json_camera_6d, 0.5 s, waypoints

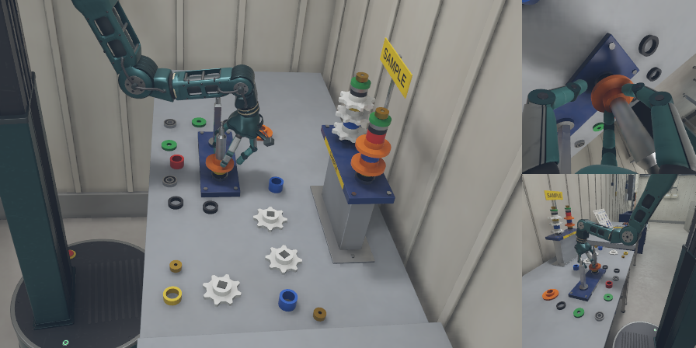R -97 -48 1515, -46 77 44, -81 -16 -56, 55, tips 0 -46 153, 27 16 154, -27 16 154. Base. Camera 995, 9 -78 -62
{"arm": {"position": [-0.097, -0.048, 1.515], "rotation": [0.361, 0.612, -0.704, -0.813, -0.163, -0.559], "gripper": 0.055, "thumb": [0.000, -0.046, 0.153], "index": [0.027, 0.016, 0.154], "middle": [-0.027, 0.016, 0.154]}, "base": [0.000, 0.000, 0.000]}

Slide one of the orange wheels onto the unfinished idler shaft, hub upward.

{"arm": {"position": [-0.099, -0.043, 1.519], "rotation": [0.362, 0.611, -0.704, -0.816, -0.158, -0.556], "gripper": 0.040, "thumb": [0.000, -0.046, 0.153], "index": [0.025, 0.015, 0.153], "middle": [-0.025, 0.014, 0.153]}, "base": [0.000, 0.000, 0.000]}
